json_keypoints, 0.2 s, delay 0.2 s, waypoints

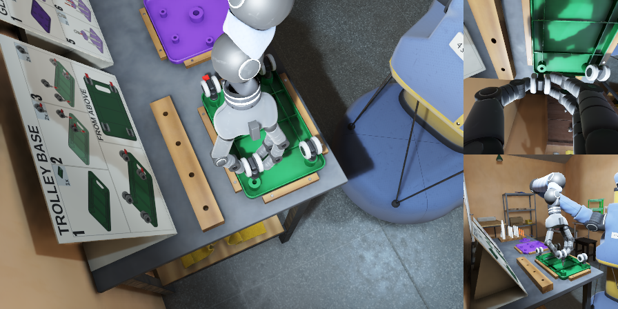R 668 -173 120, 13 26 -96, -94 35 -3, 30, tips 0 -27 176, 15 25 178, -15 25 178. Base. Camera 866 29 917, -21 -28 -94, -74 67 -4
{"arm": {"points": [653.1, -204.9, 234.4, 691.6, -182.1, 120.4, 645.1, -164.7, 118.9], "thumb": [0.0, -26.9, 175.5], "index": [15.2, 25.0, 177.7], "middle": [-15.2, 25.4, 177.7]}, "base": [0.0, 0.0, 0.000]}

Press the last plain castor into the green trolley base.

{"arm": {"points": [653.7, -205.8, 232.1, 684.6, -179.7, 117.8, 652.0, -168.2, 116.8], "thumb": [0.0, 0.7, 163.8], "index": [15.2, 2.0, 169.6], "middle": [-15.2, 2.5, 169.7]}, "base": [-0.4, 0.0, 0.000]}
